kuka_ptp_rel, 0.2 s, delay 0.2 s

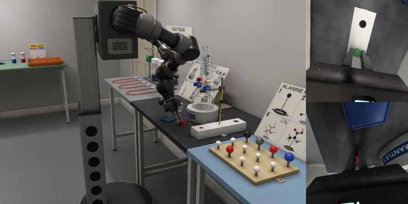R joints 70 -14 -139 94 -76 -30 -98, 366 -116 27, 29 -35 -89, 77 64 0, 11. L joints 73 41 -118 102 -39 -14 62, 434 235 64, 4 -26 -97, -99 -14 0, 23. Torso joints 876. Base. Camera -140 -1505 601, 24 92 -30, 97 -25 -1

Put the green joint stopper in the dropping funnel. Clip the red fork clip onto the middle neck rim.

R: PTP_REL {A1 6.02, A2 0.93, A3 2.16, A4 8.54, A5 -0.07, A6 -1.01, A7 -5.11}
R: GRIP(0.0)
L: GRIP(16.8)
